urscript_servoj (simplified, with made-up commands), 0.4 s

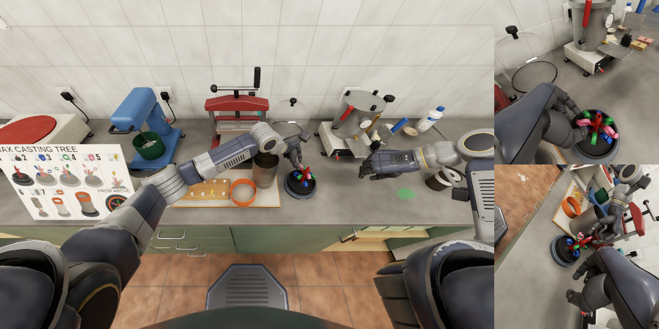R joints 87 63 -65 87 97 -95 -86, 411 -409 172, 23 -4 -97, 20 98 1, 9, tips 15 30 124, 15 64 125, 6 43 74, -10 40 66, -22 39 59. L joints -2 60 -66 72 51 -57 51, 498 -202 135, -27 -45 -85, -91 41 8, 12, tips 15 -28 124, 15 -66 125, 7 -43 74, -9 -40 66, -21 -39 59. Torso joints 667. Base. Head 0 53. Camera 108 -3 640, 61 0 -80, 0 -100 0
right: servoj([1.5162, 1.0955, -1.1342, 1.5228, 1.6902, -1.6632, -1.4951])
right: rq_move(231)
right: set_thumb([0.015, 0.030, 0.124])
right: set_index([0.015, 0.064, 0.125])
right: set_middle([0.006, 0.043, 0.074])
right: set_ring([-0.010, 0.040, 0.066])
right: set_little([-0.022, 0.039, 0.059])
left: servoj([-0.0295, 1.0387, -1.1437, 1.2508, 0.8978, -0.9871, 0.8948])
left: rq_move(222)
left: set_thumb([0.015, -0.028, 0.124])
left: set_index([0.015, -0.066, 0.125])
left: set_middle([0.007, -0.043, 0.074])
left: set_ring([-0.009, -0.040, 0.066])
left: set_little([-0.021, -0.039, 0.059])
set_torso([0.667])
set_base([0.000, 0.000, 0.0000])
set_head([-0.0003, 0.9182])

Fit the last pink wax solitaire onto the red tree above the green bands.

right: servoj([1.5111, 1.0750, -1.1426, 1.5808, 1.6786, -1.6446, -1.4533])
right: set_little([-0.021, 0.039, 0.059])
left: servoj([0.0427, 1.1062, -1.1141, 1.3199, 0.9761, -1.0886, 0.8378])
left: set_thumb([0.015, -0.027, 0.124])
left: set_index([0.015, -0.066, 0.126])
left: set_middle([0.006, -0.044, 0.074])
set_torso([0.668])
set_head([-0.0013, 0.9173])
